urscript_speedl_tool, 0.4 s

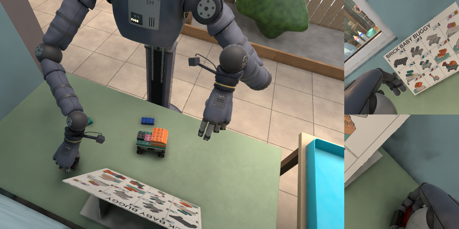R -341 848 332, -13 99 4, -34 -1 -94, 15, tips 15 24 124, 16 64 125, 7 43 65, -10 41 58, -21 40 53. L 148 550 357, 0 100 0, 28 0 96, 44, tips 15 -17 124, 23 -76 125, 6 -76 125, -10 -40 66, -22 -39 60. Base. Camera 883, 6 81 59, 100 -8 0

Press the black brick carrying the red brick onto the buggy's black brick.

speedl(in_tool([0.082, -0.104, -0.161, -0.01, -0.02, -0.14]), a=5) # right
rq_move(254) # right
set_thumb([0.000, 0.000, 0.000]) # right
set_index([0.000, 0.000, 0.000]) # right
set_middle([0.000, 0.001, -0.003]) # right
set_ring([-0.001, 0.001, -0.002]) # right
set_little([-0.001, 0.002, -0.003]) # right
speedl(in_tool([0.000, 0.000, 0.000, 0.00, 0.00, 0.00]), a=5) # left
rq_move(137) # left
set_thumb([0.000, 0.000, 0.000]) # left
set_index([0.000, 0.000, 0.000]) # left
set_middle([0.000, 0.000, 0.000]) # left
set_ring([0.000, 0.000, 0.000]) # left
set_little([0.000, 0.000, 0.000]) # left
set_base([0.000, 0.000, 0.000])
